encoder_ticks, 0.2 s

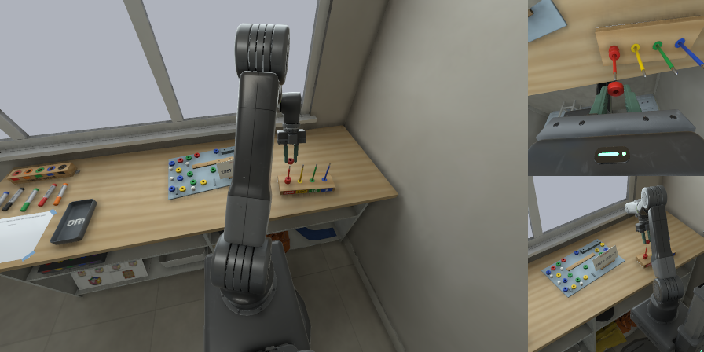R joints 20 49 76 -6 79 -11, 473 -246 181, -42 5 -91, -12 -99 0, 28. Torso joints 485. Base. Head -11 49. Camera -92 -17 764, 64 -13 -75, -20 -98 0
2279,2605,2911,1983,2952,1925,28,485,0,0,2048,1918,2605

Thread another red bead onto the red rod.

2279,2615,2917,1978,2937,1921,0,485,0,0,2048,1918,2605
